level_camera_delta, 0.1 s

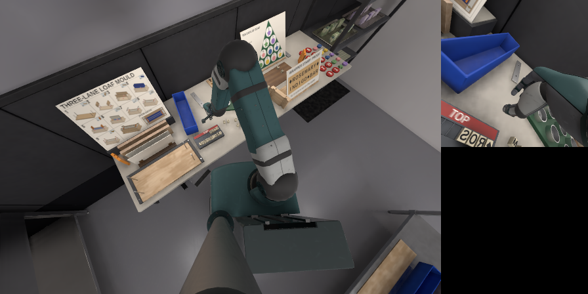R -74 804 542, 1 100 2, -45 -2 89, 15, tips 15 25 125, 15 68 126, 7 43 74. Base. Head -3 68. Camera 893, 0 93 37, 100 0 0

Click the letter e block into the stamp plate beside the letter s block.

R495504549499503500499t500500500i500500500m500500500 B500500500
